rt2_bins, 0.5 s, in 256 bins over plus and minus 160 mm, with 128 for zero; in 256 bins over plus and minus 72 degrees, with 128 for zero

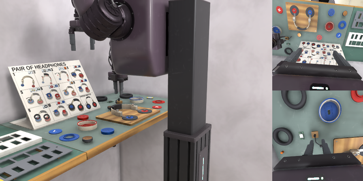R 473 -355 73, 1 -6 -100, -100 0 -1, 27. L 440 -58 341, 0 0 -100, 0 100 0, 110. Base. Camera -443 804 375, 55 -81 -20, -83 -56 -1

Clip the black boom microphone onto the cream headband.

0 135 118 117 128 128 128 192 128 128 128 128 128 128 0 128 128 128
